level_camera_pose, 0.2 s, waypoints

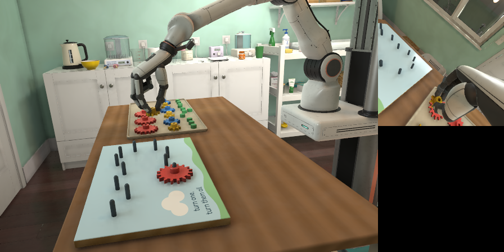R -142 242 965, 0 100 1, -93 0 -36, 13, tips 22 46 176, 33 81 177, 9 80 178, -14 61 79, -31 60 72. Base. Camera 348, -2 31 95, 100 5 0
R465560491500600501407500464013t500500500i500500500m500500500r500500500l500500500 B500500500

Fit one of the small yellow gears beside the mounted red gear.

R468560478500600500409500458000t499511497i499497499m499492496r499500500l501500500 B501500499
